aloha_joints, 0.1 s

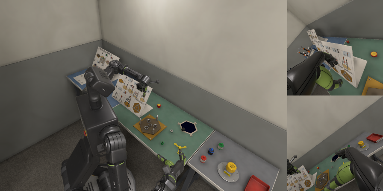R joints -14 39 73 122 -66 91 -132, 277 -383 375, 23 92 -31, 97 -25 0, 96, tips 15 -12 123, 21 106 124, 4 106 125, -13 107 122, -28 104 102. L joints 103 41 -98 108 74 -116 135, 465 249 261, -1 1 -100, -26 -96 -1, 47, tips 15 -16 124, 24 -78 125, 7 -78 125, -10 -40 66, -22 -39 60. Torso joints 440. Base. Camera -98 -730 1141, 39 67 -63, 88 -47 4
[1.790, 0.718, -1.718, 1.889, 1.296, -2.021, 2.364, 0.49, 0.015, -0.016, 0.124, 0.024, -0.078, 0.125, 0.007, -0.078, 0.125, -0.010, -0.040, 0.066, -0.022, -0.039, 0.060, -0.251, 0.681, 1.272, 2.136, -1.157, 1.585, -2.306, 1.00, 0.015, -0.012, 0.123, 0.021, 0.106, 0.124, 0.004, 0.106, 0.125, -0.013, 0.107, 0.122, -0.028, 0.104, 0.102, 0.440, 0.000, 0.000, 0.000]

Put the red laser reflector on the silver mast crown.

[1.791, 0.724, -1.718, 1.893, 1.295, -2.019, 2.362, 0.49, 0.015, -0.015, 0.124, 0.024, -0.078, 0.125, 0.007, -0.078, 0.125, -0.010, -0.040, 0.066, -0.021, -0.039, 0.059, -0.252, 0.680, 1.273, 2.142, -1.156, 1.583, -2.302, 1.00, 0.015, -0.012, 0.123, 0.021, 0.106, 0.124, 0.004, 0.106, 0.125, -0.013, 0.107, 0.122, -0.028, 0.104, 0.102, 0.440, 0.015, -0.032, -0.031]
